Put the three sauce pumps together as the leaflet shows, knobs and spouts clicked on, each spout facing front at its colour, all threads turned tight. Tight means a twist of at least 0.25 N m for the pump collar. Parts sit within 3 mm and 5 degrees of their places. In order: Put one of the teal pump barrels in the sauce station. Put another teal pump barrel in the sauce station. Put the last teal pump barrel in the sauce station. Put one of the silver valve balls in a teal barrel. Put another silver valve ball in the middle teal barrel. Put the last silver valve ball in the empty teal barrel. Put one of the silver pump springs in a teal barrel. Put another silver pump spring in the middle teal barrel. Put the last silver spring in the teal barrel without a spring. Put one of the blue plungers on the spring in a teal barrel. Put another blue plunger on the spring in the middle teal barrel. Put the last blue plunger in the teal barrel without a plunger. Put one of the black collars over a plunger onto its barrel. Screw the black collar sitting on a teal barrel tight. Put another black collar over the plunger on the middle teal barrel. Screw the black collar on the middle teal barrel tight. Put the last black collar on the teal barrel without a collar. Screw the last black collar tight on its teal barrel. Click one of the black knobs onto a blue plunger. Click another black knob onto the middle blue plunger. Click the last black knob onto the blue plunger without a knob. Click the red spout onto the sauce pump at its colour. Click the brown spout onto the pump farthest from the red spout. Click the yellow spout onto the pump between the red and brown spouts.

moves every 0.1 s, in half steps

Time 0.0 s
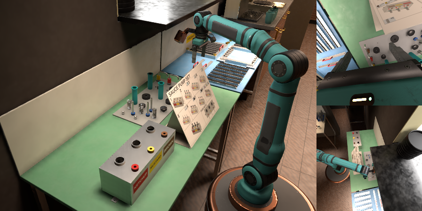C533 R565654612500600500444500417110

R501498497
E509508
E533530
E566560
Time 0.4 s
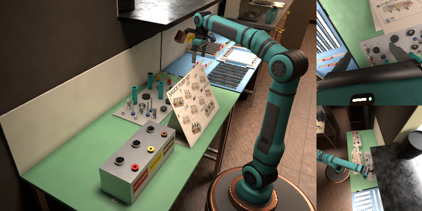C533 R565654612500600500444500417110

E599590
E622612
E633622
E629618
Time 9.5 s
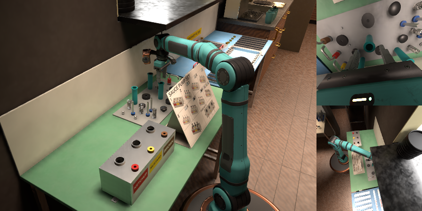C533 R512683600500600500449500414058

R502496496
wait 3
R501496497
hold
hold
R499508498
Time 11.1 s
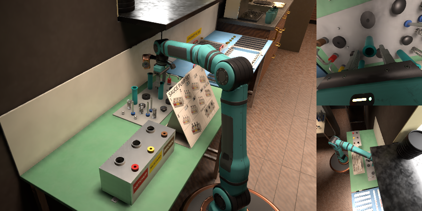C533 R511691601500600500449500414058

R501498497500498500460
R501498497500498500460
R501498497500500500460
R501496497500500500490
R501496497500500500490
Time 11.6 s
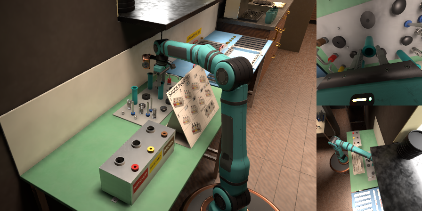C533 R511691600500600500450500414038

R501496497500500500490
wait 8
R501482497
R501466495
R499454479
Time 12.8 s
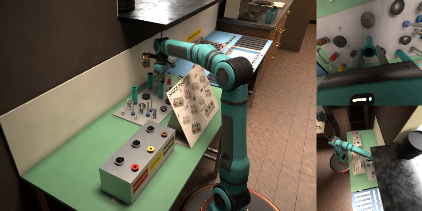C533 R511688600500600500450500414038

R497450460500498500500
R494452427499498498500
R490456397498496497500
R486460373497496495500
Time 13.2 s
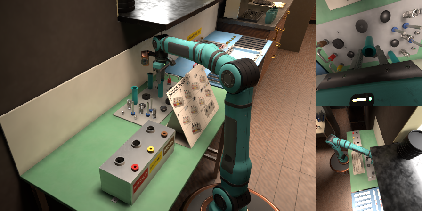C533 R510682591501600500451500413038

R483462361
R480460358498498497500
R475456356498498497500
R471452358
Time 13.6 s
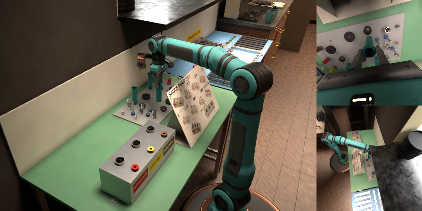C533 R507675566504600499452501412038

R467450362497498500500
R465448362497498500500
R464448362
R460448362
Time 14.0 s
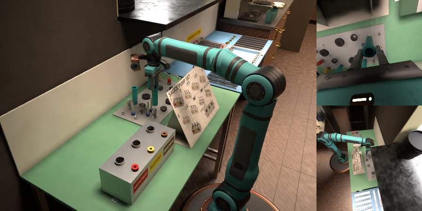C533 R502668547504600498453501412038

R459450363
R457450364
R457452364499498501500
R458454363
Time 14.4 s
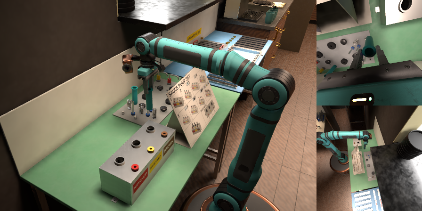C533 R494659523504600499454501411038

R458458361
R458460359500502503500
R458464359
R458468358
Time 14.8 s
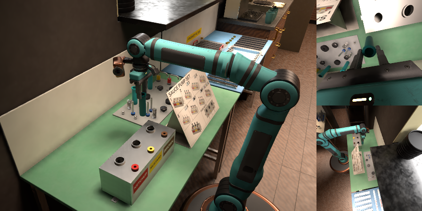C533 R487653500504600499453501412038

R459472359
R460476356500502503500
R460480356
R462484355500502503500
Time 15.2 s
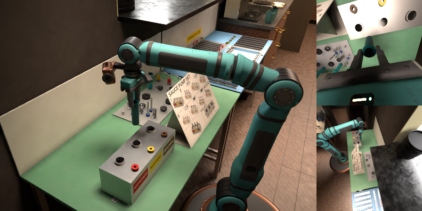C533 R480650478503600500453501412038

R464488355500502503500
R464492354498504504500
R465496354
R468502358499504503500
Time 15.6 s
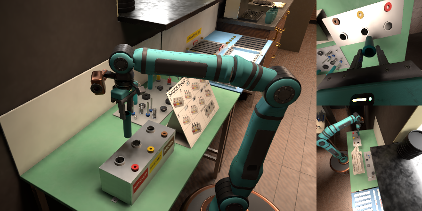C533 R475649457502600500451501413038

R471510366499504503500
R475518386
R480524409
R487526438
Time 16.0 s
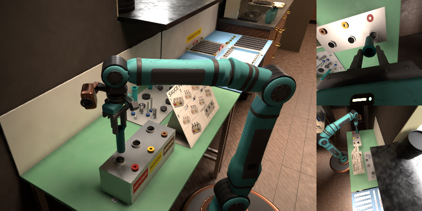C533 R470652437501600501450501413038

R493524465
R497516483
hold
hold
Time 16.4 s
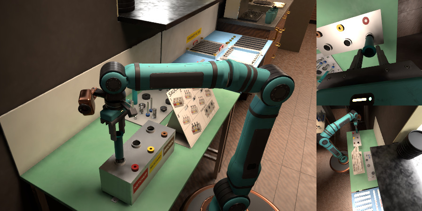C533 R469655434500600500450500413038

hold
hold
hold
hold
R504498502
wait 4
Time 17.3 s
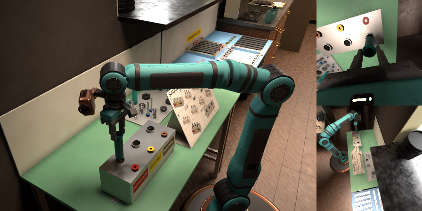C533 R470655434500600500450500413038

R503506498
R504516495
R504522495
R502524496
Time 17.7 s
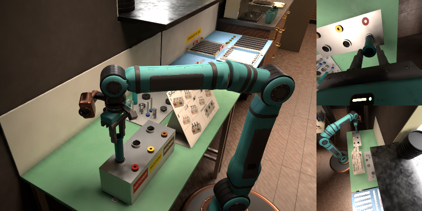C533 R470658433501600500450500413038

R503524498
R504526500
R503524501
R503518501
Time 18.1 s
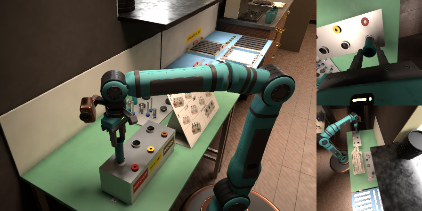C533 R470662433500600500450500413038

R503510501
hold
R503500501501500502500
hold
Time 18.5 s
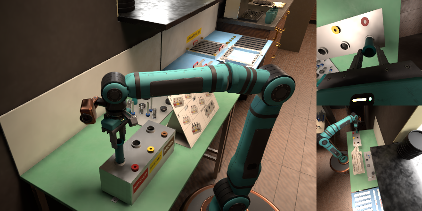C533 R470664433500600500450500413038

hold
hold
R503514501
R503532501
R503558501
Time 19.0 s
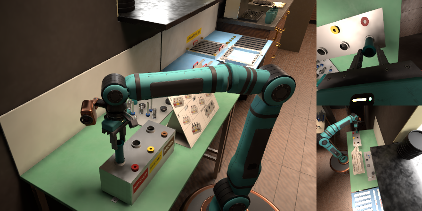C533 R470666433500600500450500413038

R503576501
R503580501
R503572501
R503554501
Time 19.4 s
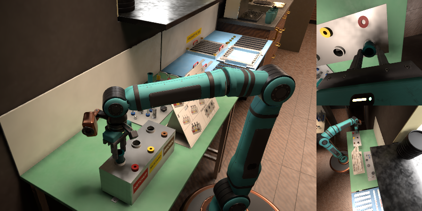C533 R470678433500600500450500413038

R503536501500500500514
R503520501
hold
hold
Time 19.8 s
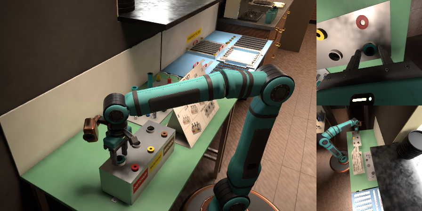C533 R470683433500600500450501413052

R502496499
R502480499
R504464502
R504450514500498500500
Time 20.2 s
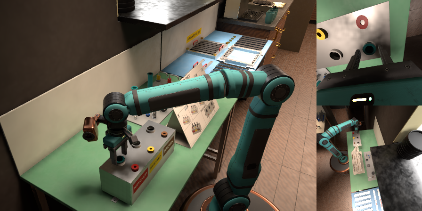C533 R470681433500600501450501413052

R503444533500494500500
R504444567500488500500
R503448599500484500500
R506458624500480500500
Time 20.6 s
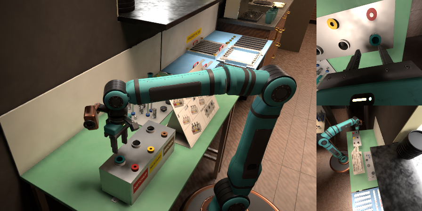C533 R470673442500600500455500411052

R504466638500476500506
R506476644500474500500
R506482649500474500500
R506486649503474501500
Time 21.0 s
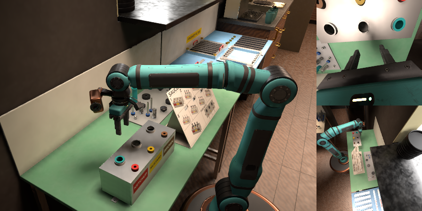C533 R470669461500600499465500406058

R506490650503474501500
R506492650503474501500
R506496650502474499500
R505498651502472500500
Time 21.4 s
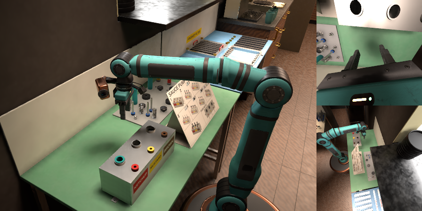C533 R471667488500600499481499402058

R504500652502472500500
R505502651502474500500
R504504650502474500500
R505506650502474500500
